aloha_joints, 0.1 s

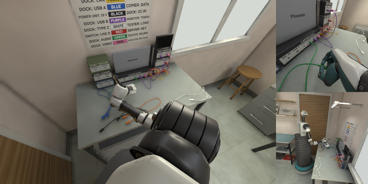R joints 3 23 93 -23 -87 124, 418 -501 864, 46 -19 -87, -39 -92 -1, 0, tips 17 36 106, 19 56 108, 7 45 62, -10 42 56, -22 42 51. Torso joints 396. Base. Head -56 48. Camera 42 -73 1496, 36 -55 -75, -83 -56 1
[0.050, 0.399, 1.629, -0.394, -1.516, 2.159, 0.00, 0.017, 0.036, 0.106, 0.019, 0.056, 0.108, 0.007, 0.045, 0.062, -0.010, 0.042, 0.056, -0.022, 0.042, 0.051, 0.396, 0.000, 0.000, 0.000, -0.978, 0.841]

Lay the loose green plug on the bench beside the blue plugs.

[0.046, 0.391, 1.644, -0.407, -1.526, 2.155, 0.00, 0.020, 0.056, 0.094, 0.023, 0.036, 0.094, 0.007, 0.045, 0.062, -0.010, 0.042, 0.057, -0.021, 0.042, 0.052, 0.396, -0.009, 0.019, 0.003, -0.978, 0.841]
